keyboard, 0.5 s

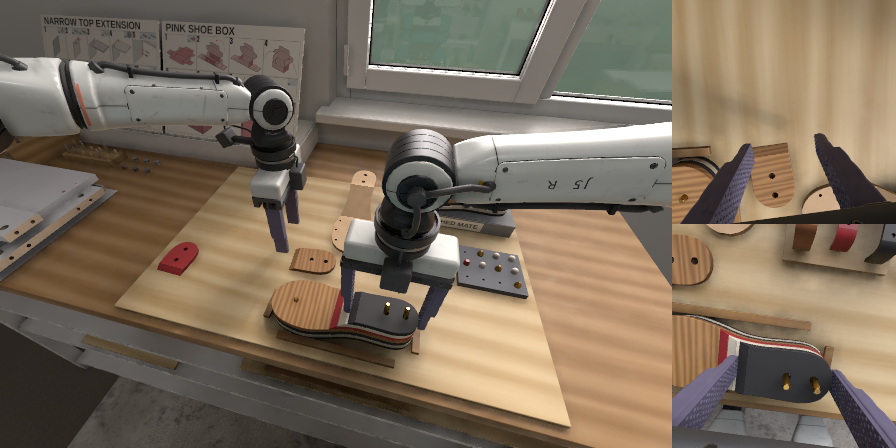R 77 408 221, 0 100 0, 97 0 -25, 105. L -98 414 399, 0 100 0, 16 0 99, 70. Base. Camera 481, 0 70 71, 100 0 0

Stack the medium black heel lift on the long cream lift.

R> x10 L> d39 f16 s24
